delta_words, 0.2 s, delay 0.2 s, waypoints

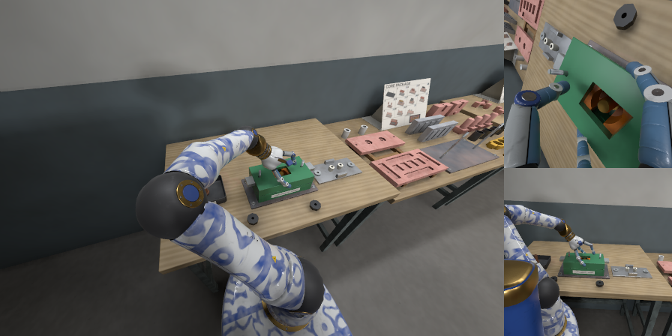R 140 499 483, 63 75 20, -72 66 -22, 111, tips 0 -40 148, 70 26 147, -70 26 147. Base. Head -18 46. Camera 605, 0 72 70, 100 0 0

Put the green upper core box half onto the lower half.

R right 0 tipaway 0 open 31t500448493i511519493m488519492 B500500500
